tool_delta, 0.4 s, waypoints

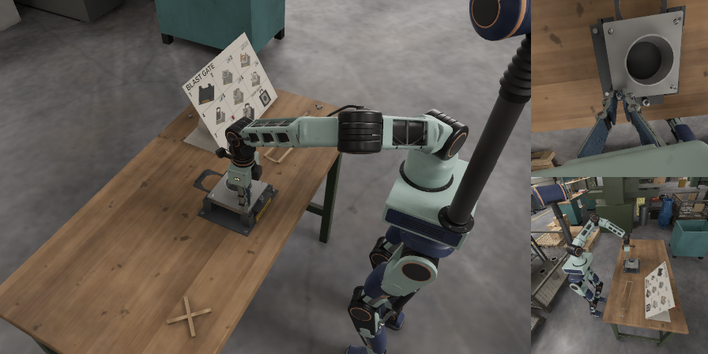R -73 1044 900, -1 100 0, 34 0 94, 13. Base. Camera 1140, -1 72 69, 100 1 0

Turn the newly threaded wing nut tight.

R500501500500500398530 B500500500
